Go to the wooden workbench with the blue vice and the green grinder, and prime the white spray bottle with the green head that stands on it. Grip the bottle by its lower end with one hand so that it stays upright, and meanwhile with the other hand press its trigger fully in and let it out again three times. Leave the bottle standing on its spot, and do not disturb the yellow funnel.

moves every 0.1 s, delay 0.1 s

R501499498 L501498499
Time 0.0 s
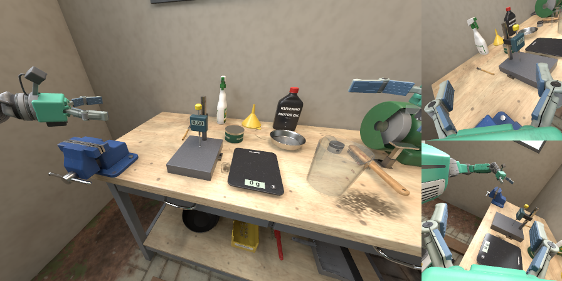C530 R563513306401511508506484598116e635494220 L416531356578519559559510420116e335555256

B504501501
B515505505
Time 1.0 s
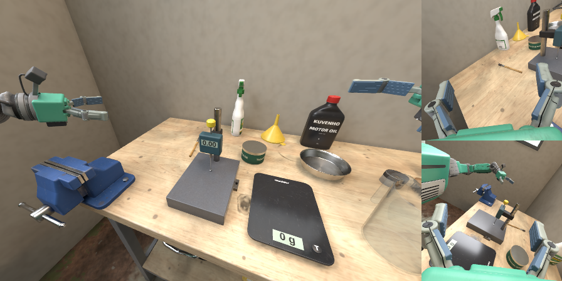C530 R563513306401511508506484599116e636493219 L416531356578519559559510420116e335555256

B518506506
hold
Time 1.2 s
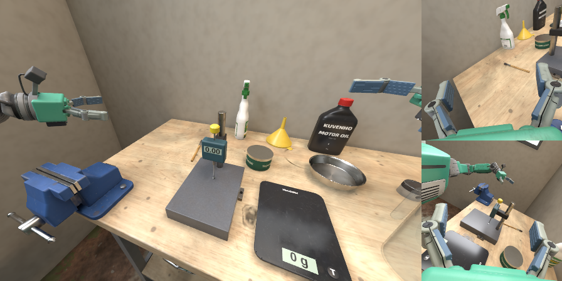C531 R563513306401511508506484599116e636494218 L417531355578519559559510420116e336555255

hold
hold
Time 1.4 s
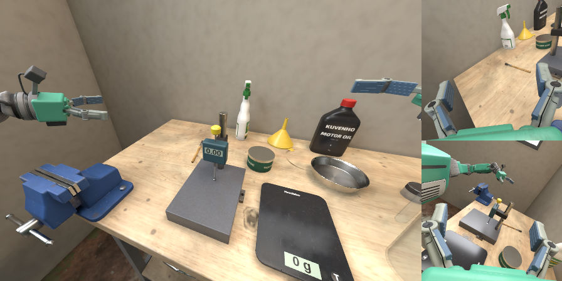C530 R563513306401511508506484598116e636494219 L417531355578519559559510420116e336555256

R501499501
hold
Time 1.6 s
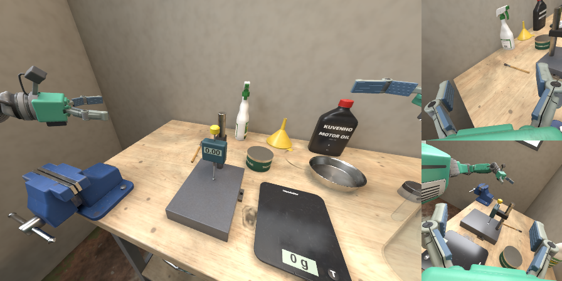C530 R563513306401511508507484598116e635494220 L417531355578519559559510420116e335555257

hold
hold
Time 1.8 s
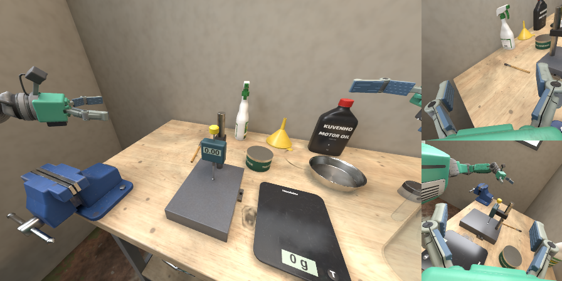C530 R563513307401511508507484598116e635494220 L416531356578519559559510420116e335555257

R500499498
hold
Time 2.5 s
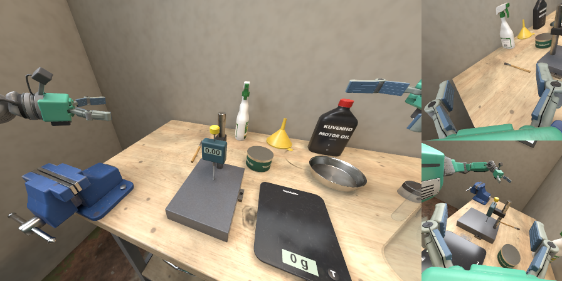C530 R562514311402512516514486598116e634492221 L418532359579522558557510418116e335552262

R498503534495518498500 L516506524497503504500
R497502535495519498500 L519505524497504504500
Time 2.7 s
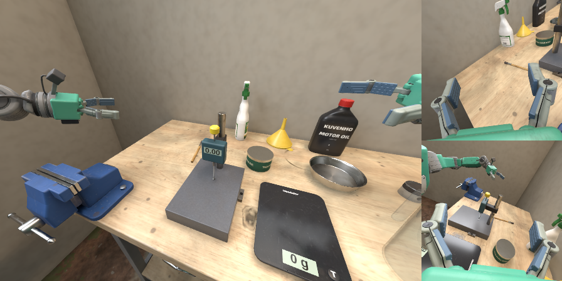C530 R562515318405514527526489596116e632491222 L421534365580525555555509417084e336548268

R496503535496519499500 L521503524497504504500
R495503536496518499500 L523503524497503503500
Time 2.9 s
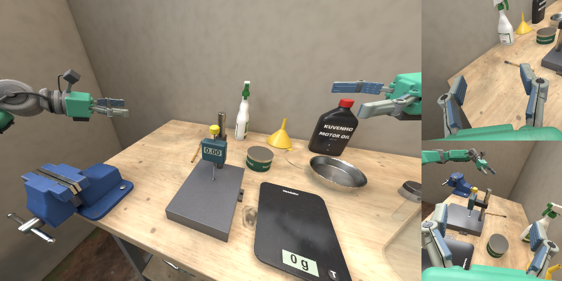C530 R561516326409516539538492592116e630489224 L425535370581528552551509415084e338544275

R495504538495518498500 L526501523497503503500
R495503539495519498500 L529500523497503504500
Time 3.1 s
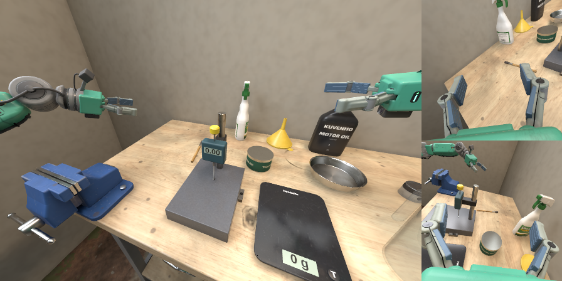C530 R560517334415518549549494587116e627487228 L430536375581531549549508413084e341540282

R493504539496519498500 L531499523497504504500
R493505539496519498500 L534498523497504504500
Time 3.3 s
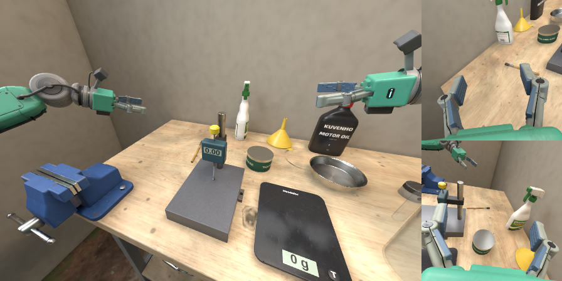C530 R559518342423522559560497580116e624485232 L436537380582535546547507412084e345535290

R492506540496518498500 L537496522497503504500
R491506540496518499500 L540494522497503503500
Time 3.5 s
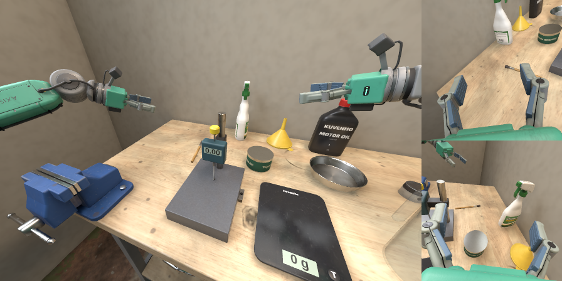C530 R557519351431525568570498571116e620484237 L443537385582538542543506410084e351530297

R490508540496518499500 L543494521497503503500
R489510541496518499500 L546493520497503503500
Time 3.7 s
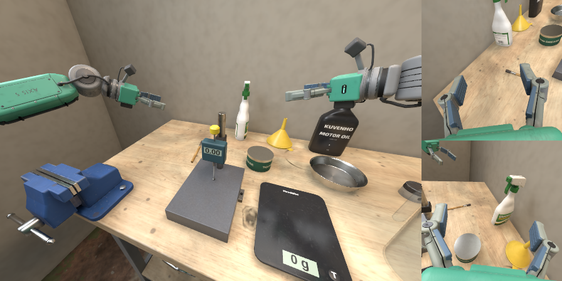C530 R555521359440528575578499562116e615484243 L452536390582541539541505409084e357526305

R488511539496517498500 L548491518498503504500
R488513536496517498500 L549490517498503503500
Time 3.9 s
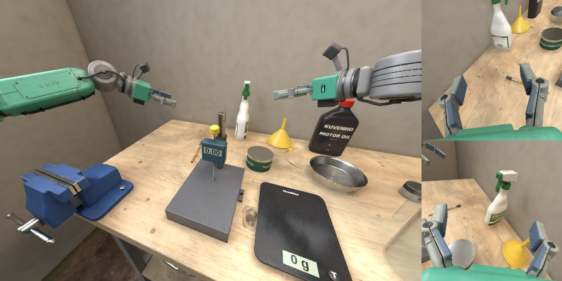C530 R553524368450531581585500552116e609484249 L462535394582544536539504408084e365522311

R488514533497516499500 L550490514498503503500
R488516532497514499500 L551491513498503503500
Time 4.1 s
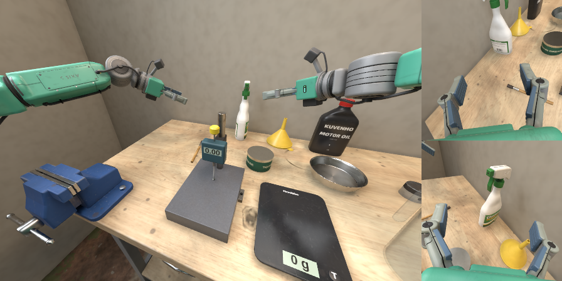C530 R550527376461534585591500542116e603485255 L472533398582547533536503407084e375518317

R489518529497513499500 L552490511498502502500
R487519526498512499500 L551490509498502502500
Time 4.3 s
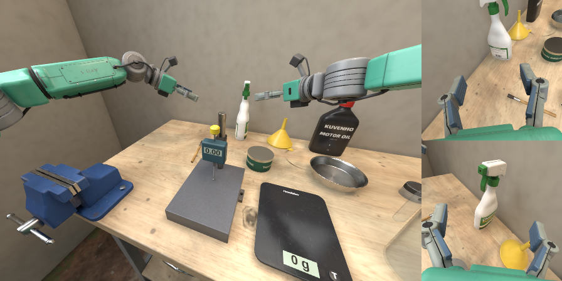C530 R548530383469537588594501533116e596487261 L483532401582549530534502406084e384515322

R487521523498511499500e465515527 L551489508499502502500
R488522521498509499500 L551489507499501502500
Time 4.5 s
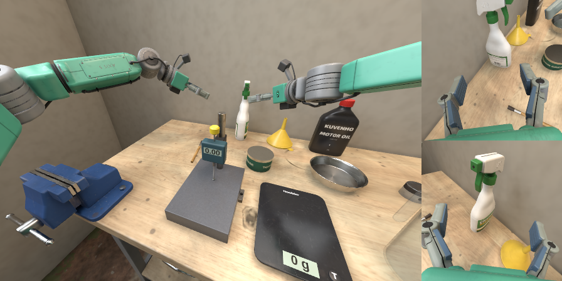C530 R545535388477539589597501525116e590490266 L493530403581551528532501405084e395513326

R489521517499507499500 L547490504499501501500
R490520513499506500500 L541491502
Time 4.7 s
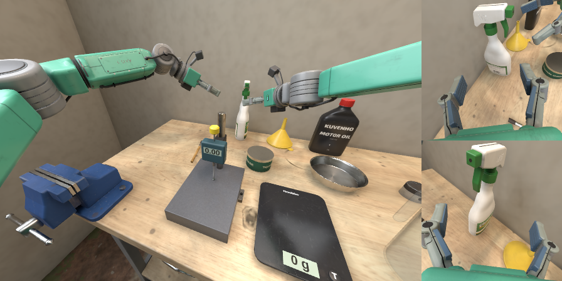C530 R543540393482540590598500519116e584493270 L504528404581552527531500405084e405511328

R493516508 L532494501500500501500
R495512505500502500500 L523495500
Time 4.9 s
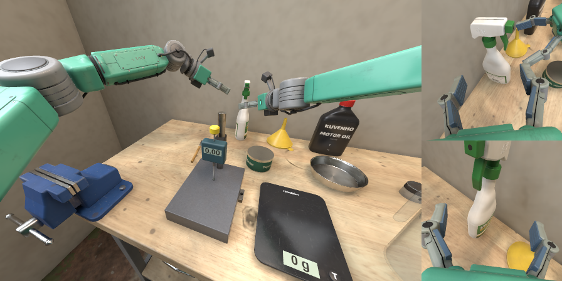C530 R541544396486541590599500516116e581496273 L512527405581553526531500405084e412511329

R498506501 L512495499
hold
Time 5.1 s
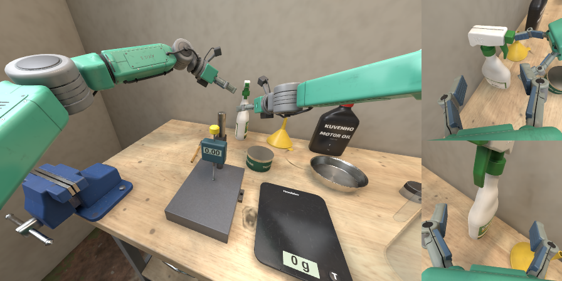C530 R540547397487541590599500514116e580497274 L516526405580553526531500405084e414510330

R500498498 L500498498
hold
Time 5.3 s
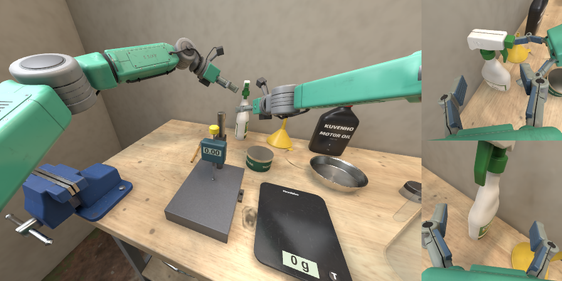C530 R540547397487541590599500514116e580498274 L516526405580553526531500405084e414510330

hold
hold
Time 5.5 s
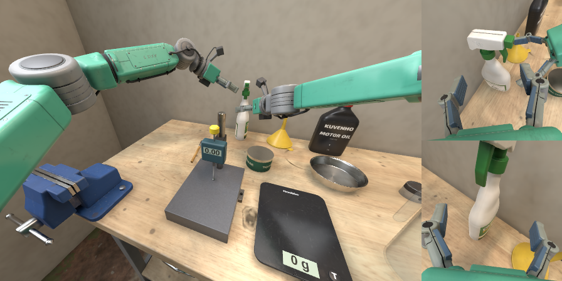C530 R539547397487541590599500514116e580498274 L516526405581553526531500405084e414510330

hold
R501498497 L500497497
R502498496 L500496496
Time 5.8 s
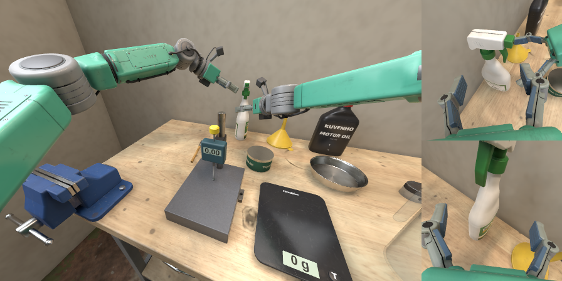C530 R539547397487541590599500514116e580497274 L516526405581553526531500405084e414510330

R502498496
R501498496
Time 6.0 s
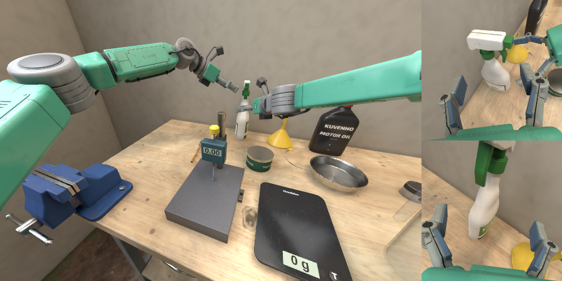C530 R540546397487541590599500514116e581497274 L516526405581553526531500405084e414510330

hold
hold
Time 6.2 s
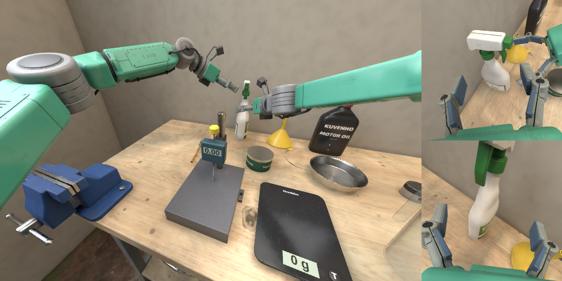C530 R540546397487541590599500514116e581497274 L516526405581553526531500405084e414510330

R499510502 L501498498
R498522505
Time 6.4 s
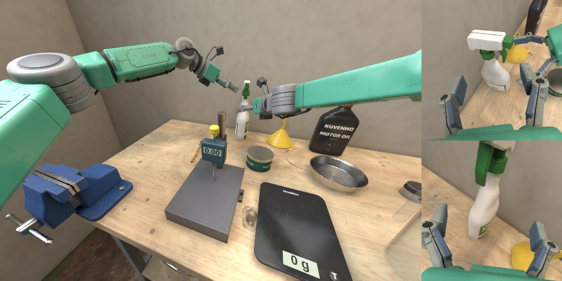C530 R540547397487541590599500514116e581498274 L516526405581553526531500405084e414510330

R496533509
R496534512500499500500
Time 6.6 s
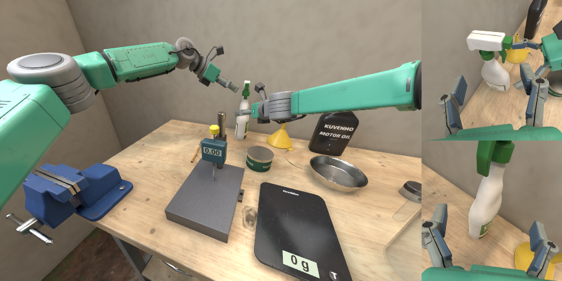C530 R539554399487541590599500514116e581504277 L516526405580553526531500405084e414510330

R494536514
R494534515
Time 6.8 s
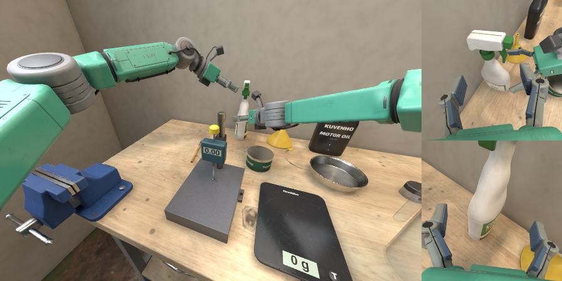C530 R537562403486542590599500515116e579511281 L516526405580553526531500405084e414510330

R495528513
R496521512
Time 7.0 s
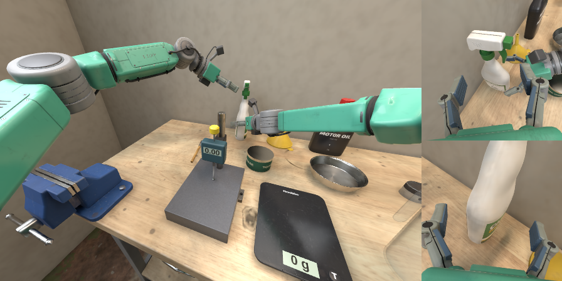C530 R536569406486542590599500516116e576517283 L516526405581553526531500405084e414510329

R498514509
R498509505
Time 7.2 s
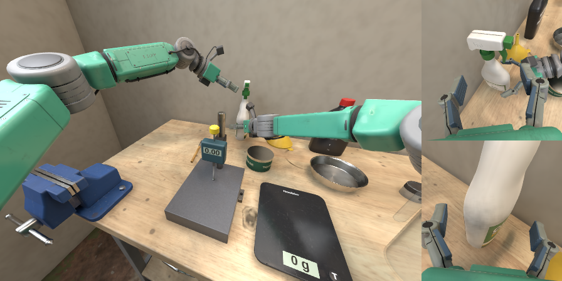C530 R535573409486541590599500516116e573521285 L516526405581553526531500405084e414510329

R500504501
hold
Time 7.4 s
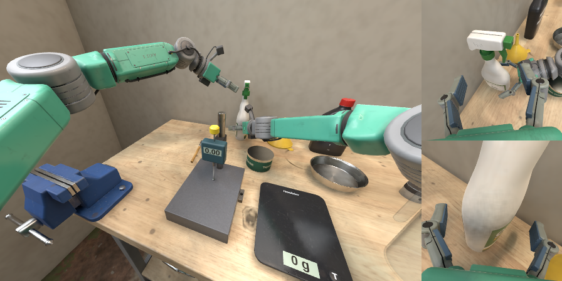C530 R535574410486541590599500516116e571523285 L516526405581553526531500405084e414510329

R501498497
R501498497500500500460
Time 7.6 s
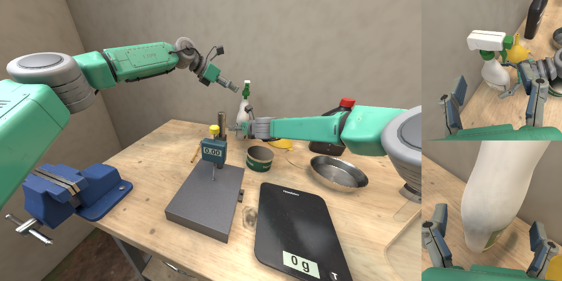C530 R535574410486541590599500515116e571523285 L516526405581553526531500405084e414510329

R501498497500500500460
R500499496500500500460
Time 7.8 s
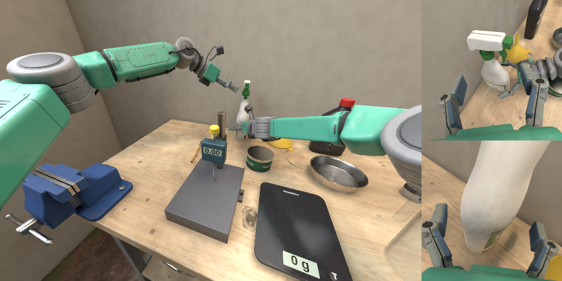C530 R535574410486541590599500516109e571523285 L516526405581553526531500405084e414510329

R501499496500500500460
R501499497501500500460
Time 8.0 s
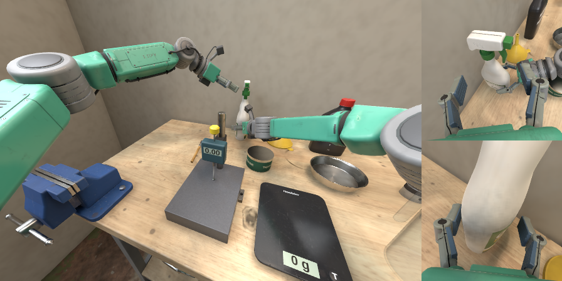C530 R535574410486542590599500516076e571523285 L516526405581553526531500405084e414510329

R501499497501500500467
hold
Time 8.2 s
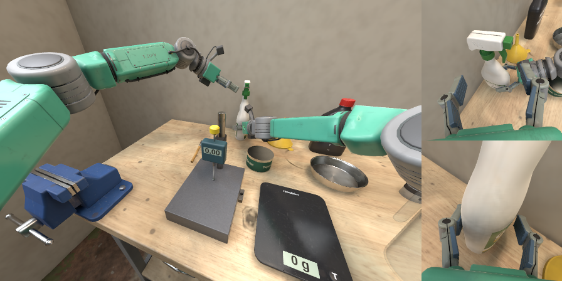C530 R535574410486541590599500516076e572524285 L516526405581553526531500405084e414510329

hold
hold
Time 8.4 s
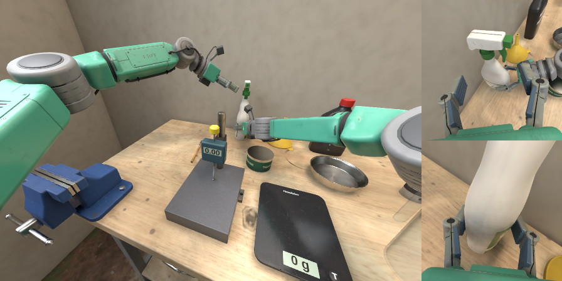C530 R535574410486541590599500516060e572524285 L516526405581553526531500405084e414510329

R502498497500500500500
hold
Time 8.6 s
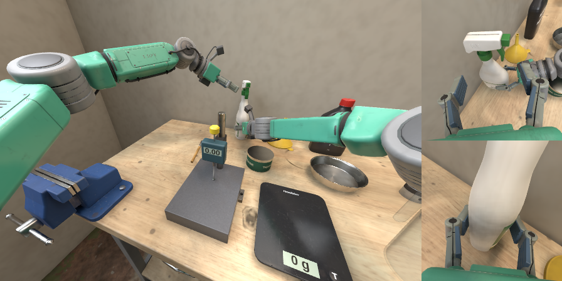C530 R535574410485541590599500516058e572523285 L516526405581553526531500405084e414510329

hold
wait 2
L511504502
